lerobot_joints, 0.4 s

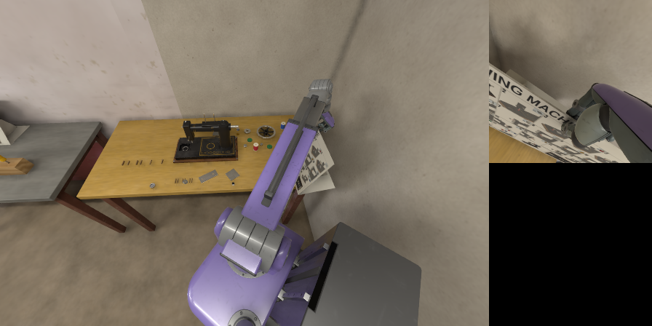R joints 83 101 98 -20 -90 60, 77 -609 1085, 21 14 -97, -79 -55 -25, 0, tips 15 40 121, 24 51 120, 9 53 122, -8 28 64, -17 31 56. Torso joints 697. Base. Head -55 53. Camera -3 108 1669, 34 -49 -80, -82 -57 0
{"j1.pos": 83.4, "j2.pos": 101.0, "j3.pos": 97.6, "j4.pos": -19.6, "j5.pos": -90.0, "j6.pos": 59.8, "grip.pos": 0, "thumb_x.pos": 15.2, "thumb_y.pos": 40.2, "thumb_z.pos": 121.5, "index_x.pos": 24.3, "index_y.pos": 51.5, "index_z.pos": 120.2, "middle_x.pos": 8.7, "middle_y.pos": 53.2, "middle_z.pos": 122.4, "ring_x.pos": -7.6, "ring_y.pos": 28.4, "ring_z.pos": 63.9, "little_x.pos": -16.8, "little_y.pos": 30.5, "little_z.pos": 56.1, "t1.pos": 697.3, "forward.pos": 0.0, "left.pos": 0.0, "turn_left.pos": 0.0, "pan.pos": -55.2, "tilt.pos": 53.1}

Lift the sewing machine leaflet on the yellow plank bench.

{"j1.pos": 90.1, "j2.pos": 98.7, "j3.pos": 134.3, "j4.pos": -10.7, "j5.pos": -91.0, "j6.pos": 54.2, "grip.pos": 0, "thumb_x.pos": 18.7, "thumb_y.pos": 67.6, "thumb_z.pos": 107.2, "index_x.pos": 20.2, "index_y.pos": 38.9, "index_z.pos": 115.4, "middle_x.pos": 4.5, "middle_y.pos": 40.4, "middle_z.pos": 115.5, "ring_x.pos": -7.8, "ring_y.pos": 28.5, "ring_z.pos": 62.7, "little_x.pos": -16.1, "little_y.pos": 30.6, "little_z.pos": 56.6, "t1.pos": 697.3, "forward.pos": 0.0, "left.pos": 0.0, "turn_left.pos": 0.0, "pan.pos": -55.2, "tilt.pos": 53.1}
